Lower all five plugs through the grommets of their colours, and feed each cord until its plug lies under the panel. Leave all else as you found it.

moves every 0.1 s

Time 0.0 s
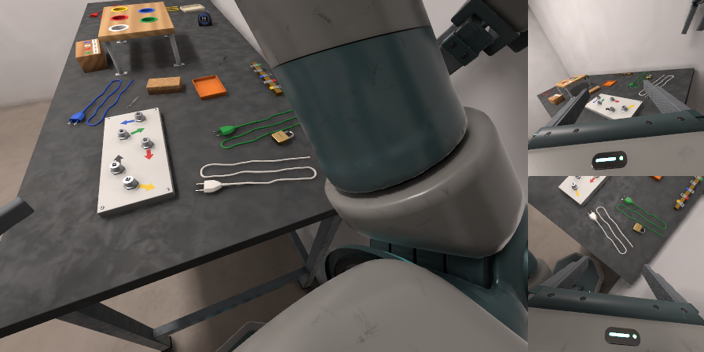C549 R542546325464590524562504578128e484471315 L414553299545507589587518455128e372624203 E460549

R501500500 L501499500
R501499500
R501498500
R501496499e499497501 L501500499e504500497
R501493499e499494501 Le506500495
R501491499e499492501 Le508499493
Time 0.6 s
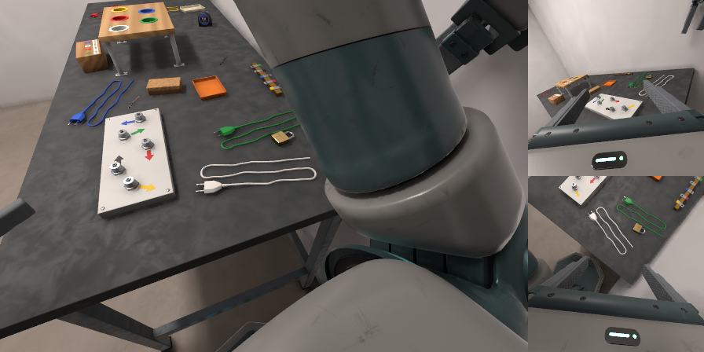C549 R542546325464590524562504578128e484471314 L414554299545507589587517455128e373625202 E460549

R502489500e499491501 Le509498493
R501487500e499489501 Le510498492
R501485500e499486501 Le512497491
R501483499e499484501 Le514496489
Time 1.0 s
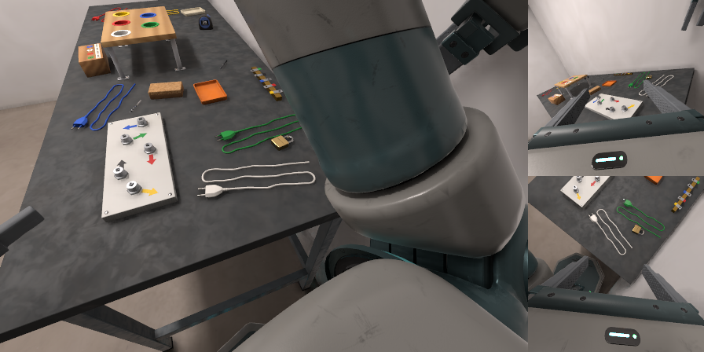C549 R542546325464590524562504578128e484471315 L414558299545507589587518455128e376628199 E460549

R501481499e499482501 Le515495488
R501479499e499481501 L501500500e517494487
R501478500e499479501 Le518492486
R501476500e499478501 Le519491485
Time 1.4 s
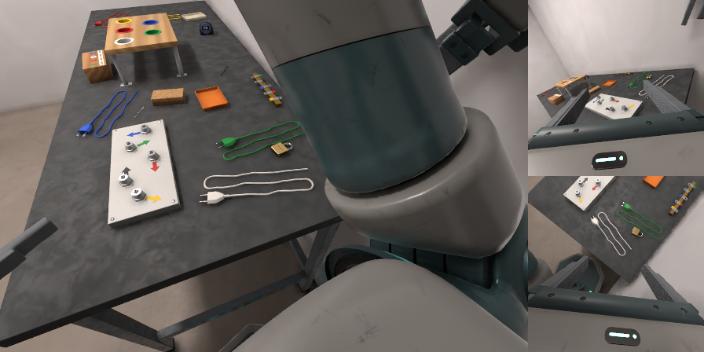C549 R542546325464590524562504578128e484471315 L414565299545507589587518455128e382633195 E460549

R502475500e499476501 Le520489484
R502473499e499475501 Le521488483
R501472499e499474501 Le521487483
R501472499e498474500 Le522486483
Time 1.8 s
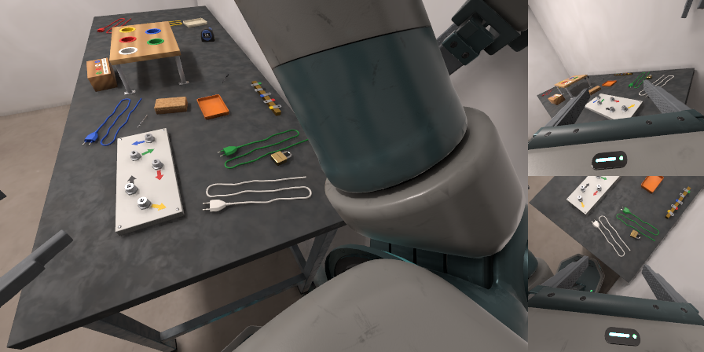C549 R542546325464590524562504578128e484471315 L414574299545507589587518455128e388638189 E460549

R501471500e498474500 Le522485484
R501471500e498474500 Le521484485
R501470500e499474500 Le520483485
R501470500e499474499 Le520482485
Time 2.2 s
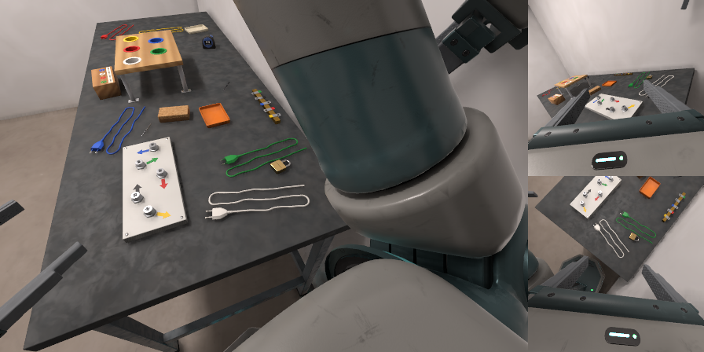C549 R542546325464590524562504578128e484471314 L414583299545507589587518455128e396642184 E460549

R502469499e499474499 Le520481486
R502470499e499474499 Le519481487
R501471499e499475500 Le519481488
R501473500e499475501 Le518480488
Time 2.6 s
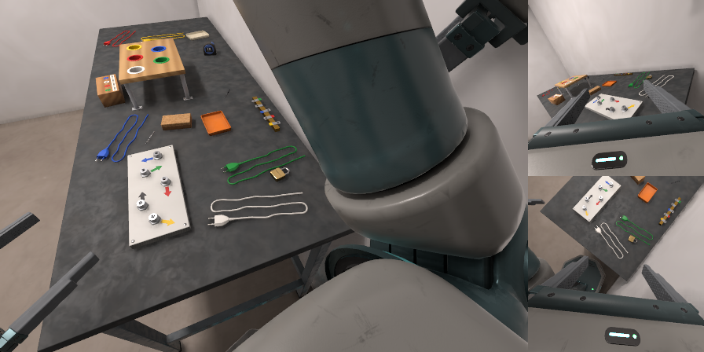C549 R542545325464590524562504578128e484471314 L414592299545507589587518455128e402645179 E460549

R501473500e499475501 Le518479489
R501474500e499474501 Le517479489
R501474499e499474501 Le517478490
R501475499e499474502 L502499499e517477490
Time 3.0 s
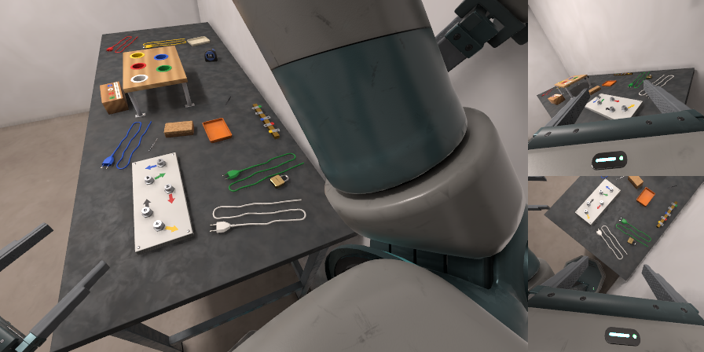C549 R542545325464590524562504578128e484471314 L414601299545507589587518455128e408647175 E460549

R501477499e500474503 Le516477491
R502478500e500475503 Le515478492
R502480500e500478502 L501499500e512480494
R501482500e499482502 Le510483496
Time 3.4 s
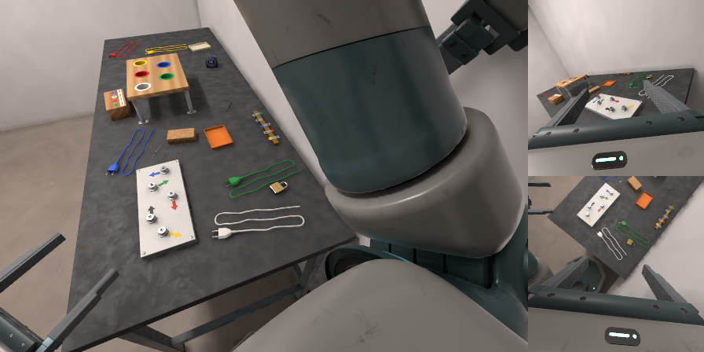C549 R542546325464590524562504578128e484471315 L414610299545507589587518455128e414648172 E460549

R501484499e499485501 Le508486497
R501485499e499488501 Le507488497
R501487499e499489500 Le505490498
R501489499e499492500 L501498499
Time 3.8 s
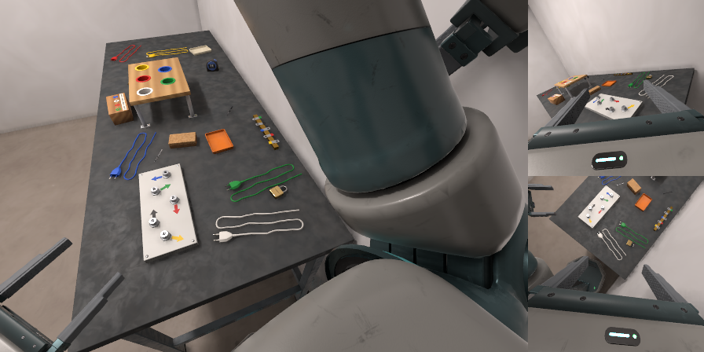C549 R542546325464590524562504578128e484471315 L414615299545507589587518455128e416649170 E460549

R501492500e499494500
R501495500e499496501
Re499498501
hold
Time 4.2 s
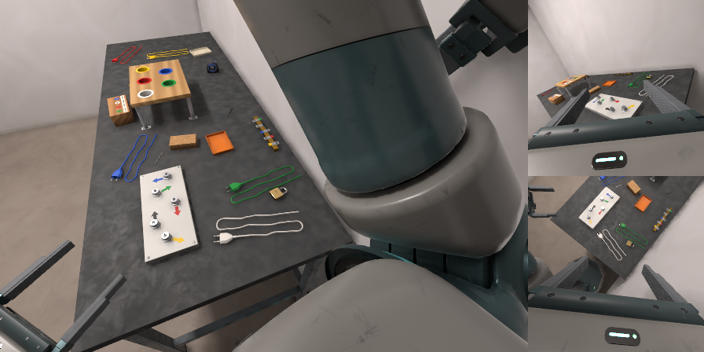C549 R542547325464590524562504578128e484471315 L414617299545507589587518455128e417649170 E460549

R502499499
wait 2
E508499
E532495
E566490
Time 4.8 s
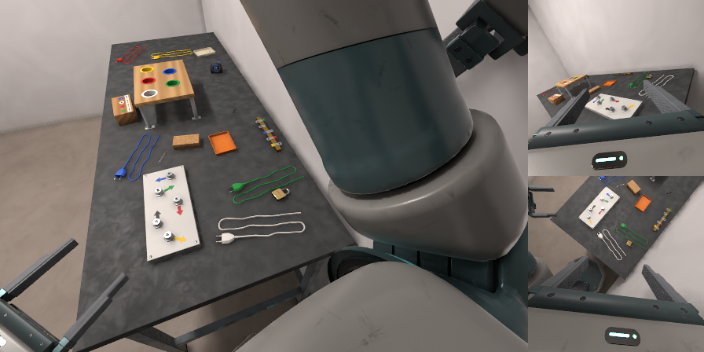C548 R545547323465590525565504576128e487471315 L417617302548507588586518452128e416649172 E462548

E597485
E614482
E611483
E589486
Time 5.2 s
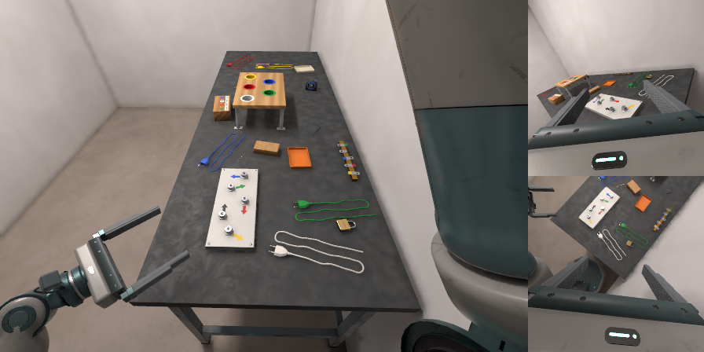C545 R579548295478590537590504543128e523473312 L453619328579507560559518421128e399650211 E486545

hold
hold
hold
hold
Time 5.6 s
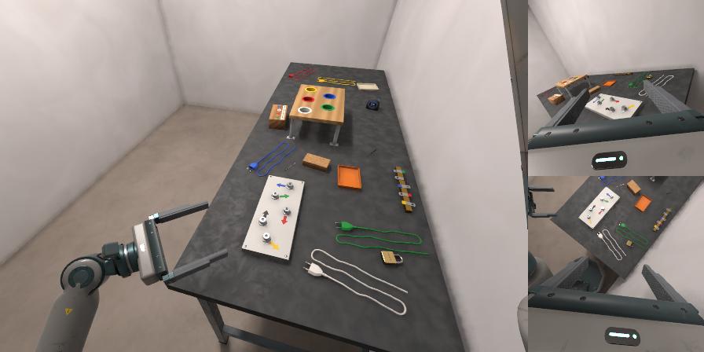C543 R590549279485590541597504526128e538473305 L472619335589507545543518411128e397651229 E497543

hold
hold
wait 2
B500504498
B500509496
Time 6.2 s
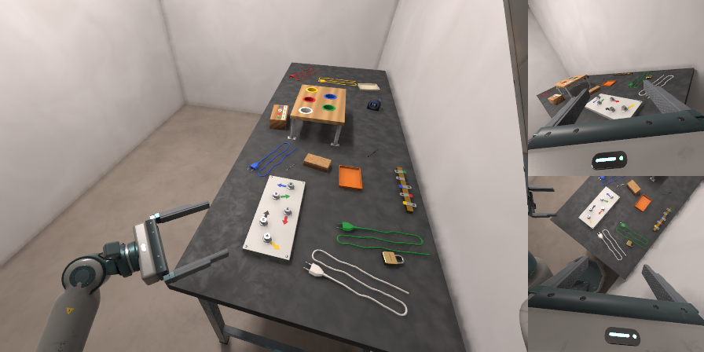C543 R590549279485590541597504525128e537473305 L472619335589507544543518411128e397651229 E497543

R499499499 B500515493
B501521491
B501527488
B501532486
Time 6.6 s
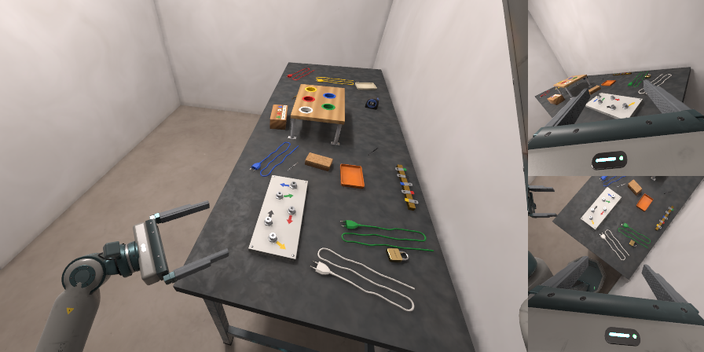C543 R590549279485590541597504525128e538473306 L472619335589507544543518411128e398651229 E497543

B501537483
B502543481
B502548478
B502552477
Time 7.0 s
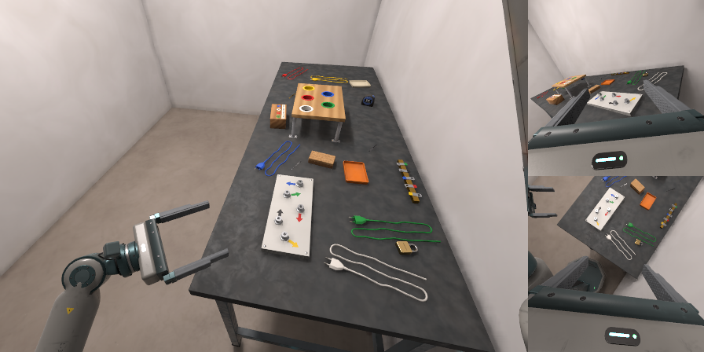C543 R590549279485590541597504525128e539473306 L472619335589507544543518411128e399651229 E497543

B502556475
B502560473
B503564471
B503567470
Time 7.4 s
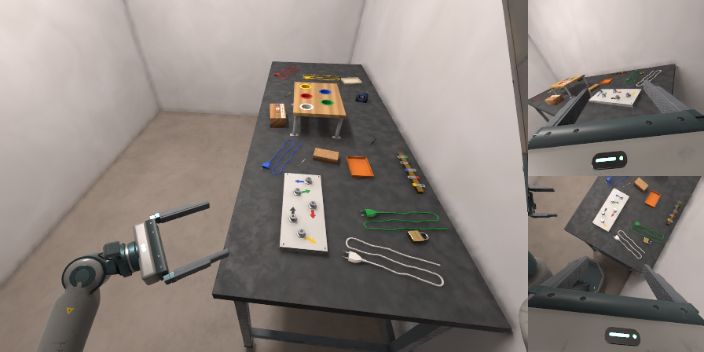C543 R590549279485590541597504525128e540473306 L472619335589507544543518411128e400651229 E497543

B503570469
B503572467
B504574466
B504576466
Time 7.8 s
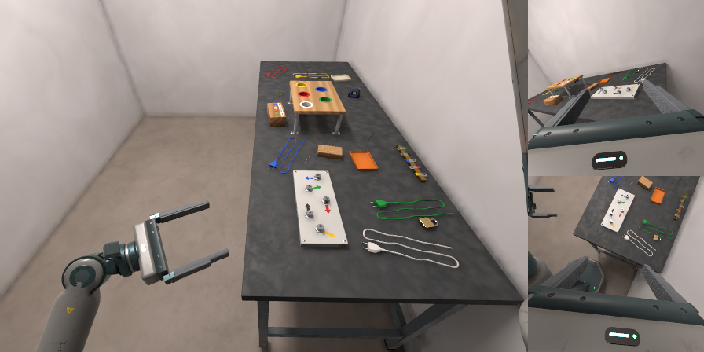C543 R590549279485590541597504525128e540473306 L472619335589507544543518411128e401651229 E497543

B503577466
B503578465
B504578465
B504578465
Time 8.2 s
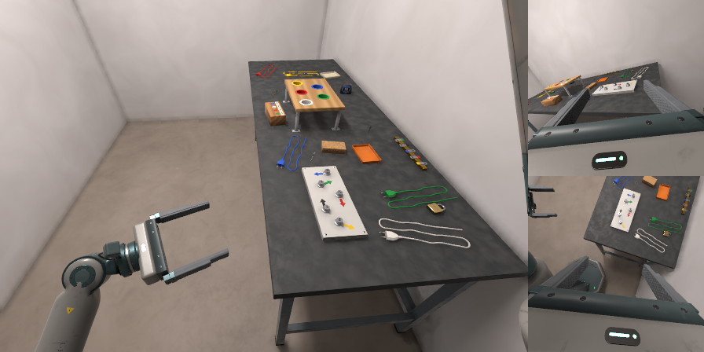C543 R590549279486590541597504525128e541473306 L473619335589507544543518411128e401651229 E497543

B504576465
B504575466
B504574467
B503572468
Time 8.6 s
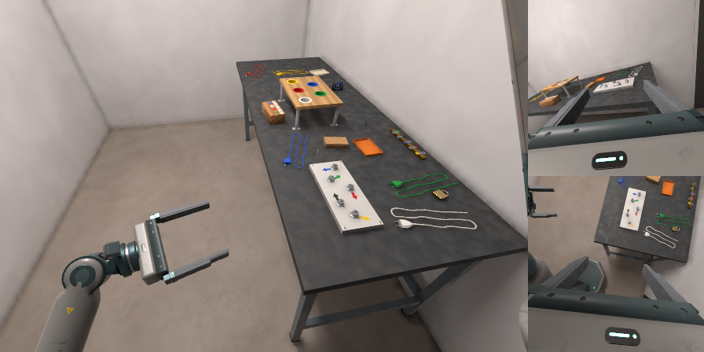C543 R590549279486590541597504525128e540473306 L473619335589507544543518411128e401651228 E497543

B503569468
B503567470
B502564472
B502560473
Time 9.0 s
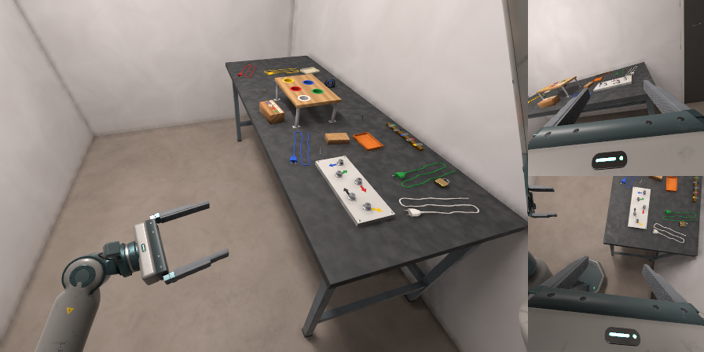C543 R590549279486590541597504525128e540473306 L473619335589507544543517411128e401651229 E497543

B502555475
B502551477
B502546479
B502542481
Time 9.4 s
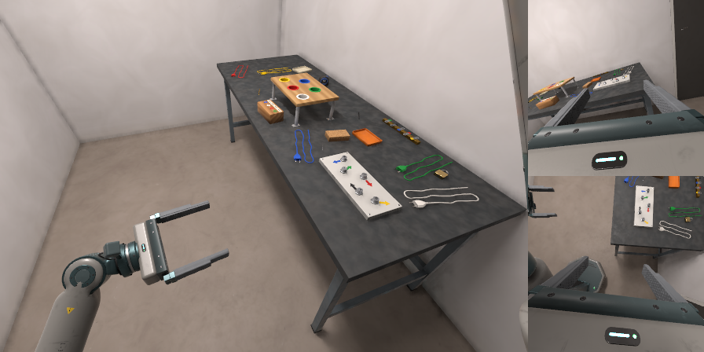C543 R590549279486590541597504525128e540473306 L473619335589507544543518411128e400651229 E497543

B501537484
B501531486
B501525488
B500520491
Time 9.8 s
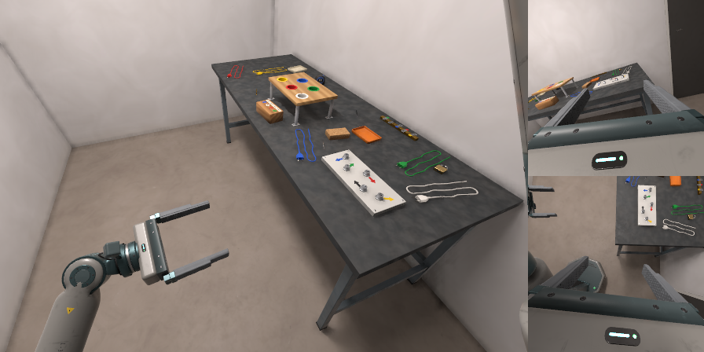C543 R590549279486590541597504525128e539473306 L473619335589507544543518411128e399651229 E497543

B500514494
B500508496
B501503498
B503502498
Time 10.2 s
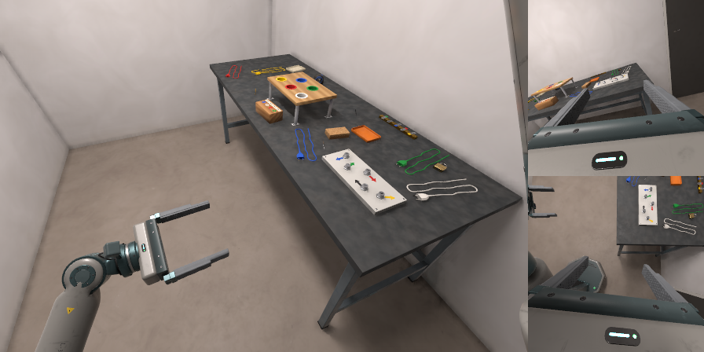C543 R590549279486590541597504525128e538473306 L473619335589507544543518411128e398651230 E497543

B508503497
B513505494
B518506492
B523508489
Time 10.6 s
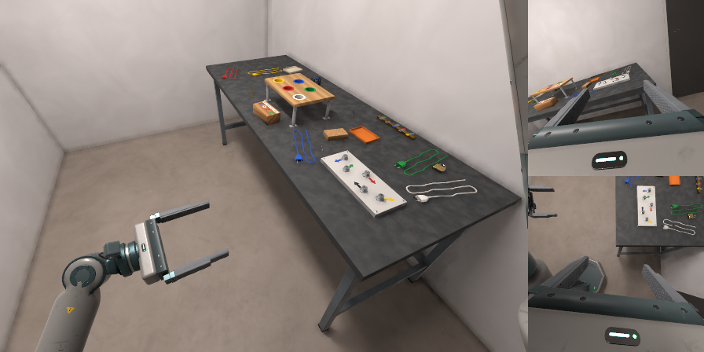C543 R590549279486590541597504525128e538474305 L473619335589507544543518411128e398651229 E497543

B528511487
B532512485
B536513483
B540515481
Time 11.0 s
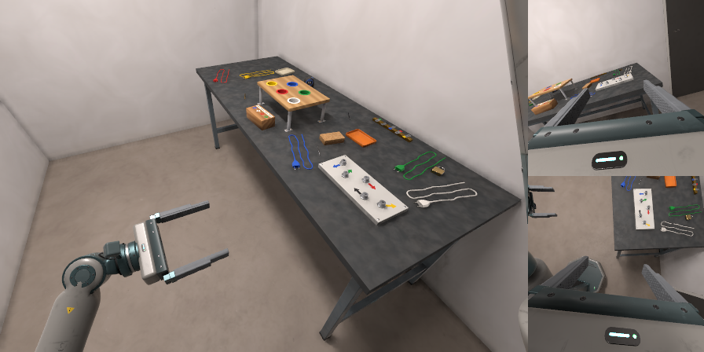C543 R590549279486590541597504525128e538474304 L473619335589507544543518411128e398651227 E497543

B544517479
B548518477
B552519475
B556520474
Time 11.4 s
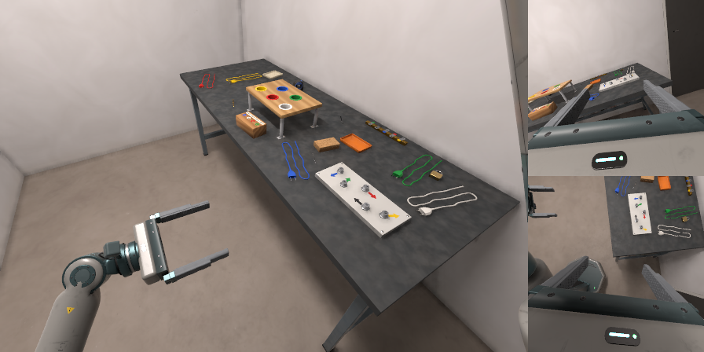C543 R590549279486590541597504525128e538474304 L473619335589507544543518411128e398651226 E497543

B559521473
B561522471
B563523470
B566524469
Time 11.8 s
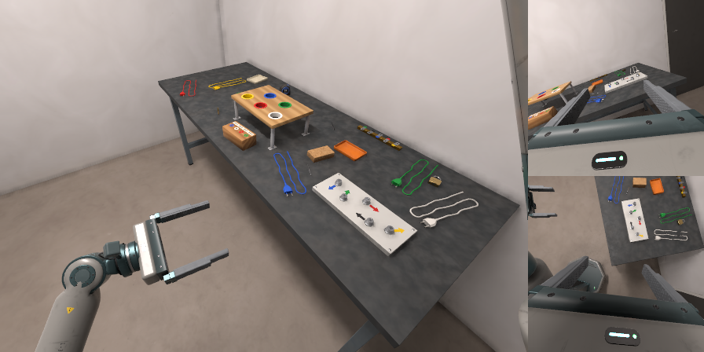C543 R590549279486590541597504525128e538473303 L473619335589507544543518411128e399651225 E497543

B568524468
B569524467
B570525467
B571526467
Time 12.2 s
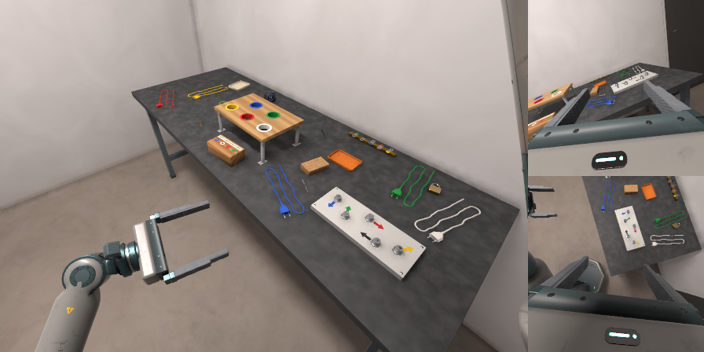C543 R590549279486590541597504525128e538473302 L473619335589507544543518411128e399651225 E497543

B571526466
B571525466
B571525466
B571525467
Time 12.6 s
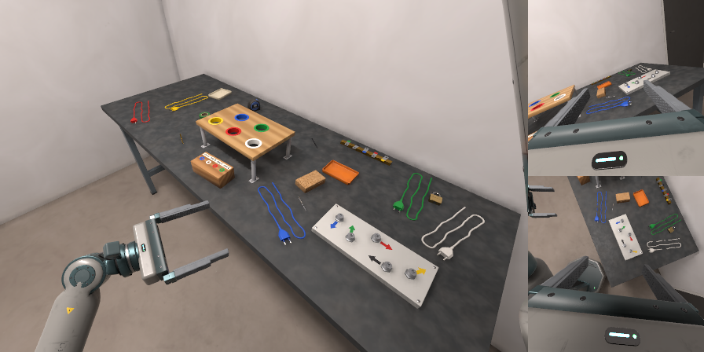C543 R590549279486590541597504525128e538473302 L473619335589507544543518411128e399651225 E497543

B570525467
B569525468
B567524468
B565523469
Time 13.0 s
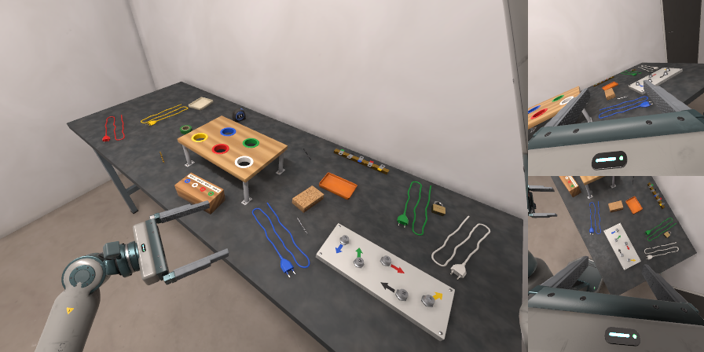C543 R590549279486590541597504525128e538473302 L473619335589507544543517411128e399651225 E497543

B563522471
B560522472
B557521473
B554520474
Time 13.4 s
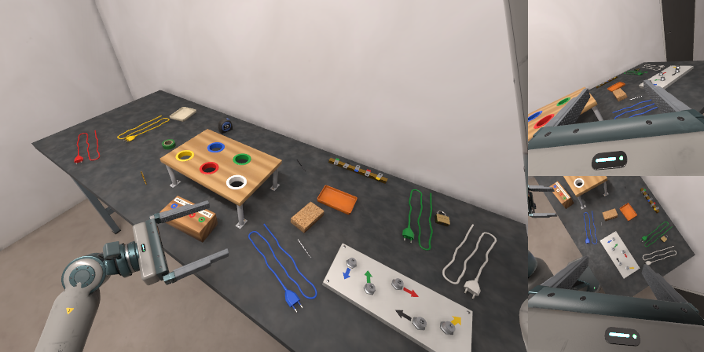C543 R590549278486590541597504525128e538473303 L473619334589507544543517411128e399651225 E497543

B551518476
B547517478
B543516480
B538515482
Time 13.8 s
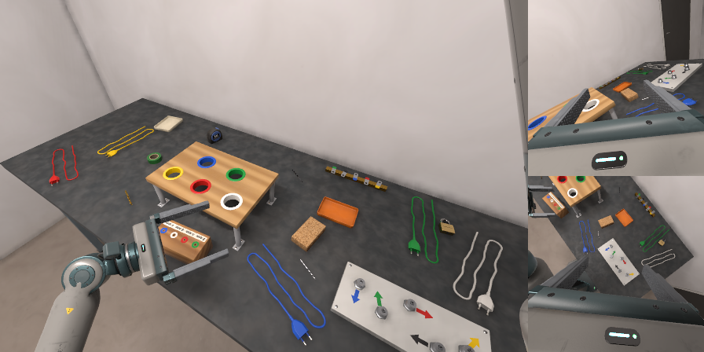C543 R590549278486590541597504525128e538473303 L473619334589507544543517411128e398651226 E497543

B534513483
B530511485
B526510488
B521508491
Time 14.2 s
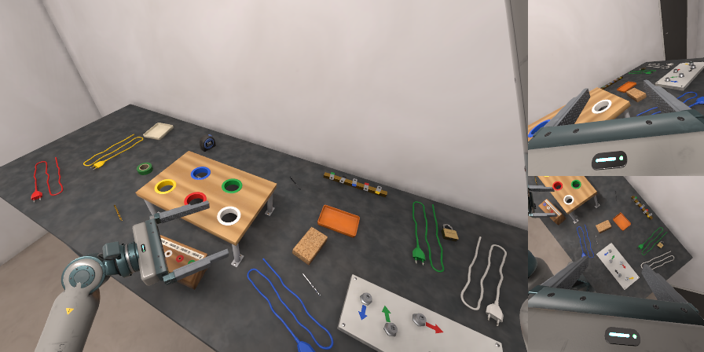C543 R590549278486590541597504525128e538473304 L473619334589507544543517411128e398651227 E497543

B516506492
B511504494
B506503497
hold
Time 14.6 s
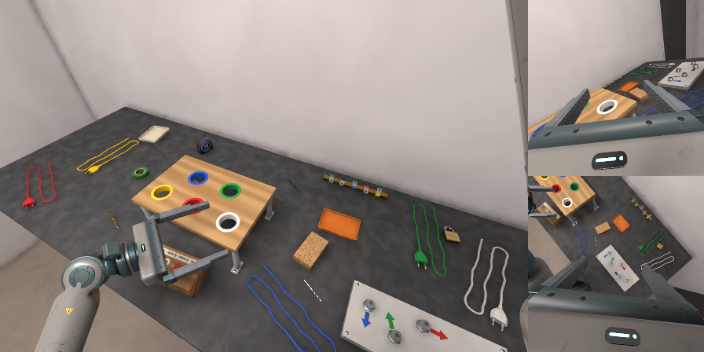C543 R590549278486590541597504525128e538473305 L473619334589507544543518411128e397651229 E497543

hold
hold
hold
hold
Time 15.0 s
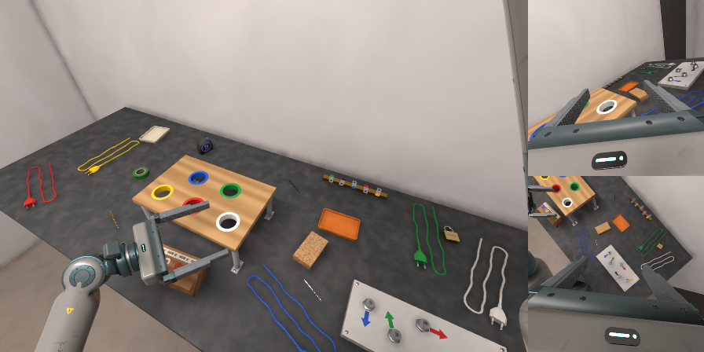C543 R590549279486590541597504525128e538473306 L473619335589507544543518411128e397651229 E497543

hold
hold
hold
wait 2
R501501498499501501500
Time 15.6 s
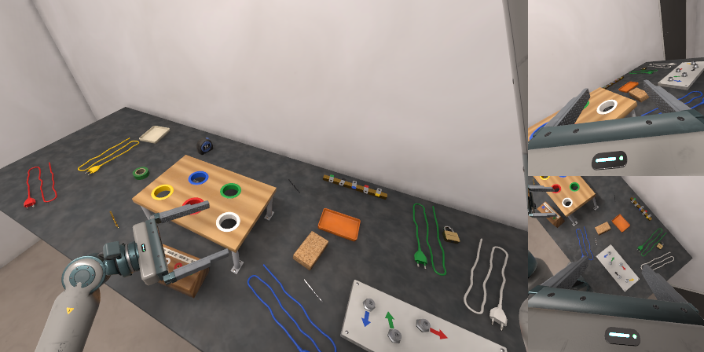C543 R590549279486590541597504525128e538473305 L473619335589507544543518411128e397651229 E497543

R501502497497501501500
R501503495496502501500
R501504494494502502500
R500505492493503502500
